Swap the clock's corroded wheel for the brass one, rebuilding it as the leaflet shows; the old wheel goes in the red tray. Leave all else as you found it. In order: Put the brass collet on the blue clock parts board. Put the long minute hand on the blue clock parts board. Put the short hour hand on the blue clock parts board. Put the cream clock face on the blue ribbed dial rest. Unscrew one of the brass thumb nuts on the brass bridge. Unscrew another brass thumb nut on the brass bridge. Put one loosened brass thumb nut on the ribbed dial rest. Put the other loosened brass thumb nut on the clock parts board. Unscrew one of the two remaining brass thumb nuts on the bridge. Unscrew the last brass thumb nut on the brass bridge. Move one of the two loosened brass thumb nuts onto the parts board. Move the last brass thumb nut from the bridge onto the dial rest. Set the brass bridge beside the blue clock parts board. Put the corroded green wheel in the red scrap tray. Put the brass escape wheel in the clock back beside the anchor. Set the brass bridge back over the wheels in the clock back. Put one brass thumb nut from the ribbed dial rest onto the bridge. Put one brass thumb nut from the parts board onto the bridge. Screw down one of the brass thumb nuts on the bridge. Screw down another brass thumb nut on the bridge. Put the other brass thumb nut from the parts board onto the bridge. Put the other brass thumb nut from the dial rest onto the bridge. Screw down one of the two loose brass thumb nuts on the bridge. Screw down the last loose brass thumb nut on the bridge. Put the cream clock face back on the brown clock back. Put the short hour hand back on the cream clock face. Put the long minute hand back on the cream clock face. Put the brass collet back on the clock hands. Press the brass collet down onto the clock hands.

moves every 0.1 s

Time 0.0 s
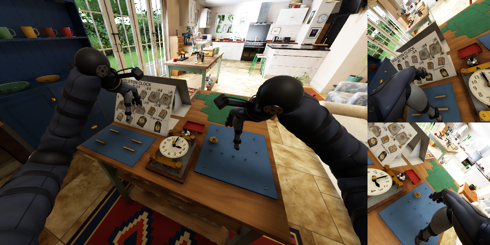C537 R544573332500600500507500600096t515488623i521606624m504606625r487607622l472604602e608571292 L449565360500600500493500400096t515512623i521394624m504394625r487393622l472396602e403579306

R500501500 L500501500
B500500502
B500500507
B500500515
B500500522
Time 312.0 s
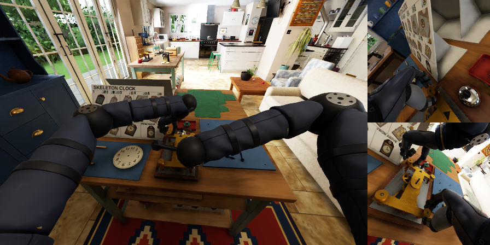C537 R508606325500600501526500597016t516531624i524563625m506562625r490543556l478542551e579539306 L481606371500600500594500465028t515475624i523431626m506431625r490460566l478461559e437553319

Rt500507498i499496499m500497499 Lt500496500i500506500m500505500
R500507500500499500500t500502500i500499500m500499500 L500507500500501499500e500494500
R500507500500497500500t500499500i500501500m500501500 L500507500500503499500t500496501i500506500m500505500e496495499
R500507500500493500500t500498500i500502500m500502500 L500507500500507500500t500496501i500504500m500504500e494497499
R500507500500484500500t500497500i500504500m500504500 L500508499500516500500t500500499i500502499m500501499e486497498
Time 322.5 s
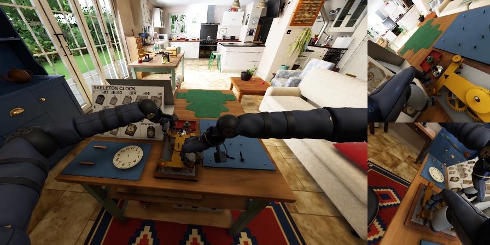C537 R508607325500600500405500530015t514530624i524562625m505560625r490541557l479540552e603540294 L481607370500600500466500406029t515475624i524431625m507431626r490460566l479461559e401563307

R500507498500532500500e497486497 L500507500500467500500e515497510
R500508498500533500500r499501499l500501499e501509502 L501507500500467500500e520498511
R499508498500537500500e500524508 L501507501500462501500e528498512
R499507499501541500500e490521513 L500508500499458501500e533499515
R499507499501546500500t506517495m500491496r500502499e477509517 L500508500499454500500e539499515
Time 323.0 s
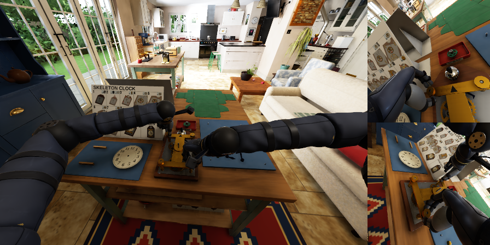C537 R508607325500600500445500583015t514531624i524562625m506561625r490542556l478541551e602542296 L481606371501600500534499406029t515475624i524431625m507431626r490460566l479461559e412562313

R498507499500551499500e462499522 L500507500500448500500e546499515
R498507499500553499500e452497524 L500508499499445501500e550488514
R498507499501551499500e450498522 L501507499499448501500e548477511
R498507499501540499500e459499515 L500506499500459501500e538477507
R498507499501522499500 L500506499500478501500e522487502
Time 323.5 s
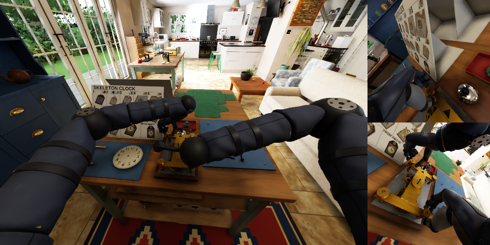C537 R508607325500600500524500597016t515530624i524562625m506560625r490543556l478541551e581542306 L481606371500600501593500464029t515475624i524431625m507431626r490460566l479461559e435555319

hold
hold
hold
R498507499500499500500t503511497i498494498m500495498 Lt500496500i499505500m500506500
R498507499500498500500t500502500i500499500m500499500 L499507500500501499500e499495500
R498507500500496500500t500499500i500501500m500501500 L499507500500504499500t500496500i500505500m500506499
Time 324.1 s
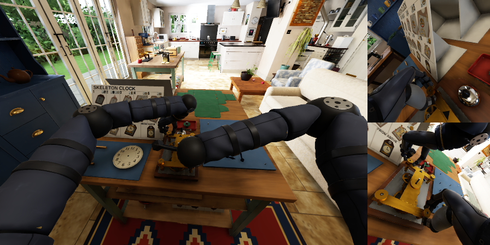C537 R508607325500600501525500597018t514529624i524563626m506561625r490543556l478541551e580542307 L481606371500600500593500464021t515472624i523436625m507435626r490460566l479461559e437553319

R498507500500493499500t500498500i500502500m500502500 L499507500500507500500t500496500i500505500m500501499
R499507499500484499500t501497500i500503500m500503500 L500507499500516500500t500496500
R500507500500473500500t501495500i500505500m500506500r500499501l500499501 L500507500500527500500t500498499i500501499m500502499
R500507500499459500500t500497500m500506500r500499502l501498503e540502484 L499507500500542500500t500491497i499504498m499507498r500500498l500500498e463492492
R500507499499449500500r500498506l501499505e546502478 L499507499500553500500t501484495i499507497m499509497r500500497e453492489
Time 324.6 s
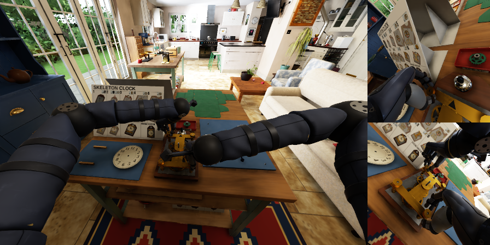C537 R507607325501600499476501597029t515525624i524569626m506569625r490542558l478540553e590542303 L481606371500600500564500423017t516470624i524438625m506438625r490460565l478461558e427550317

R501507499500449500500m501501500r500499504l500499504e542502477 L500507499500552500500t500482495i499508498r500500497l501500497e453496487
R501507500501454501500r500499506l500500502e530495481 L499507499500546499500m500508497r500500497e461499485
R500507501500458501500r500499505l500500502 L498507499500543499500r500500497l501499498
R500506501500462501500r500499503 L498507500500539499500r500500497l501499498
R500506501500465501500r500500502 L499507500500536500500r500500497l500500498
